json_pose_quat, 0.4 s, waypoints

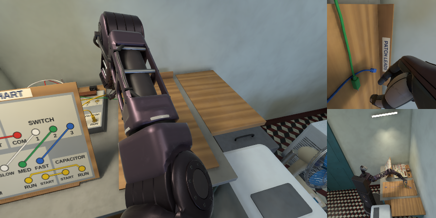R 273 -674 66, -69 -30 -66, 40 -92 0, 12, tips 12 22 105, 13 57 105, 6 36 62, -8 34 55, -18 32 50. Base. Head -80 42. Camera 65 -86 484, 13 -73 -67, -98 -17 0
{"arm": {"position": [0.273, -0.674, 0.066], "rotation": [0.083, 0.890, 0.187, -0.406], "gripper": 0.012, "thumb": [0.012, 0.022, 0.105], "index": [0.013, 0.057, 0.105], "middle": [0.006, 0.036, 0.062], "ring": [-0.008, 0.034, 0.055], "little": [-0.018, 0.032, 0.050]}, "base": [0.000, 0.000, 0.000], "head": [-1.396, 0.734]}

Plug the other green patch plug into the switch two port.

{"arm": {"position": [0.276, -0.673, 0.022], "rotation": [0.082, 0.899, 0.188, -0.388], "thumb": [0.013, 0.022, 0.105], "index": [0.012, 0.057, 0.105], "middle": [0.006, 0.037, 0.062]}}
